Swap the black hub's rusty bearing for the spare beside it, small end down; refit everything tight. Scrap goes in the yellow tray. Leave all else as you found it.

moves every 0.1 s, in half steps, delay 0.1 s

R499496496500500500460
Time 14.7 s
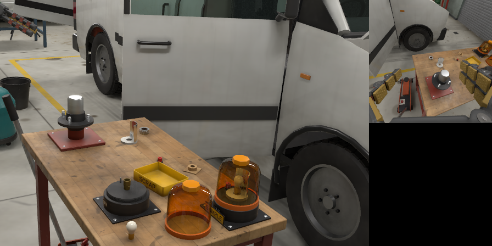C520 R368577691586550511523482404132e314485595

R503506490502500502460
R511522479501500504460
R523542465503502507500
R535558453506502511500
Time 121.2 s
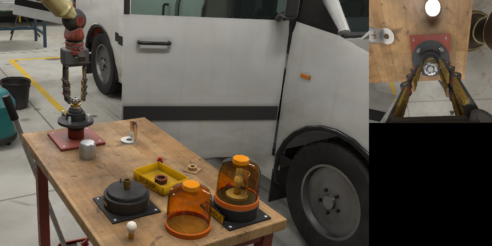C520 R408630669500600500420500440045e347498610

R498496498500386498500
R498498498500388498475
R499496496500406500500
R498496498500430500500
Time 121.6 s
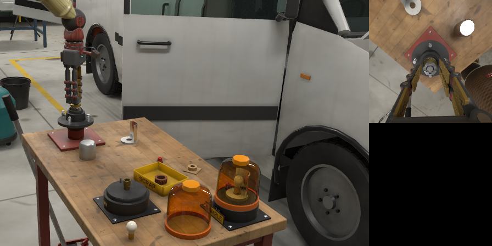C520 R408630669500600500489500401045e347498609

R500496498500462500500
hold
hold
hold
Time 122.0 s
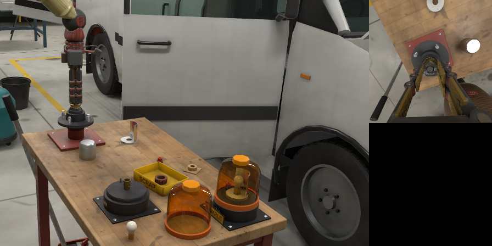C520 R408629670500600500522500402032e347498610

hold
hold
R497496495500546500500
R497496495500592500500
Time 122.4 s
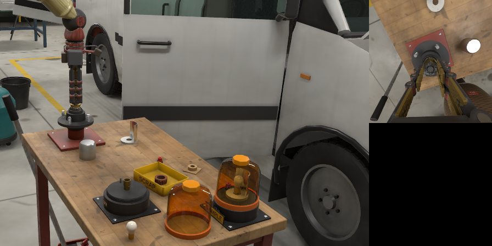C520 R408629670500600500522500402031e347498610

R497498495500614500500
R499498496500616500500
R499498496502614500500
R499498496502614500500
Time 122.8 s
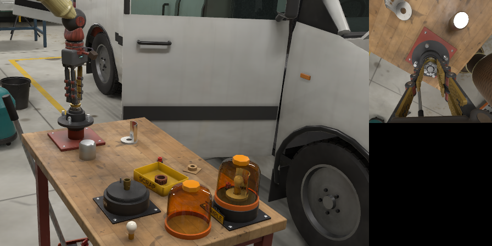C520 R408630669500600500451500413031e347498610

R498498498502614500500
R498498498502614500500
R498498498502614500500
R500498498502614500500
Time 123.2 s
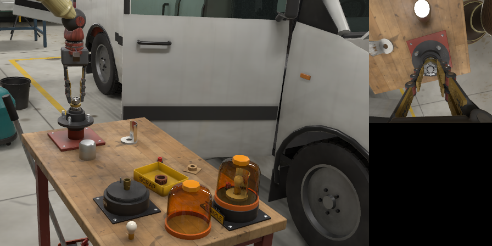C520 R408630669500600500402500478031e347498610

R500498498502614500500
R500498498502614498500
R500498498502614498500
R501498496502614498500
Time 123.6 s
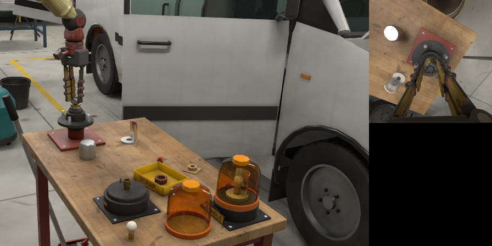C520 R408630669500600499418500558031e347498610

R503498496502614498500
R503498496502614498500
R503498496502614498500
R503498496502614498500
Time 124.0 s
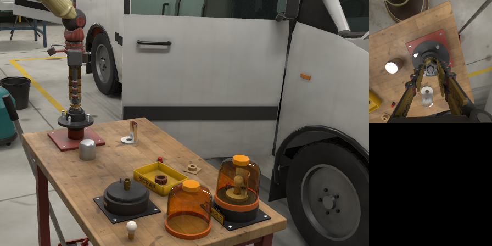C520 R408630670499600499488500599031e347498610

R503498494502614498500
R501498494502614498500
R501498494500614498500
R501498494500614498500
